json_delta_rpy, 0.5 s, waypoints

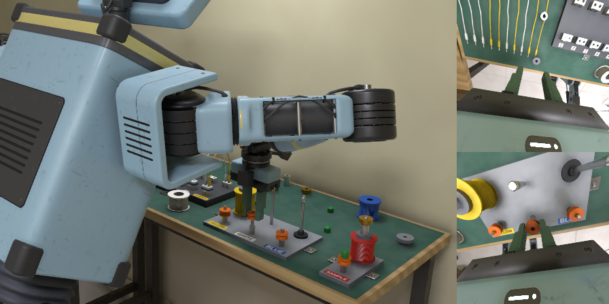R 363 -176 64, 0 0 -100, 1 -100 0, 27. L 360 365 161, -1 0 -100, 0 -100 0, 39. Base. Camera -593 -968 605, 70 64 -30, 68 -73 3

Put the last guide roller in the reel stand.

{"right": {"position": {"x": -0.8, "y": 0.6, "z": -12.2}, "grip": 0.01}, "left": {"rotation": {"roll": 0.0, "pitch": -0.1, "yaw": 0.0}}, "base": {"forward": -0.2, "left": -0.1, "turn_left": 0.0}}
